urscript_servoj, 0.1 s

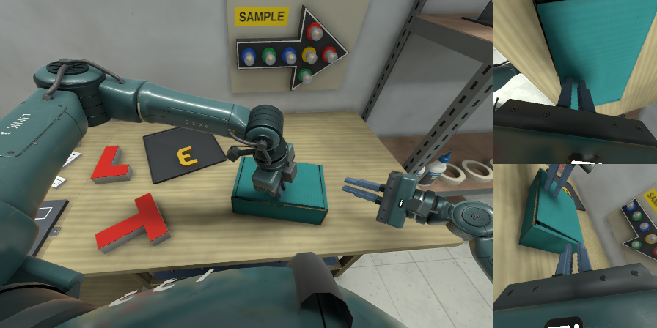R joints 11 42 -17 106 101 -49 -122, 475 -143 110, 40 87 -28, 53 3 85, 10. L joints 90 28 -100 110 -102 67 -21, 425 20 99, 16 -21 -96, 95 -24 21, 12. Torso joints 380. Base. Head 15 46. Camera 107 21 509, 67 18 -72, 26 -97 0
servoj([0.1910, 0.7291, -0.3031, 1.8442, 1.7665, -0.8594, -2.1258]) # right
rq_move(231) # right
servoj([1.5674, 0.4830, -1.7467, 1.9184, -1.7761, 1.1707, -0.3607]) # left
rq_move(228) # left
set_torso([0.380])
set_base([0.000, 0.000, 0.0000])
set_head([0.2617, 0.8029])

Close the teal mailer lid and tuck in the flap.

servoj([0.2326, 0.8189, -0.3780, 1.9150, 1.6526, -0.7780, -1.8244]) # right
servoj([1.5479, 0.4773, -1.7726, 1.9116, -1.8064, 1.1443, -0.3520]) # left
set_base([0.000, 0.000, -0.0001])
set_head([0.2599, 0.8024])
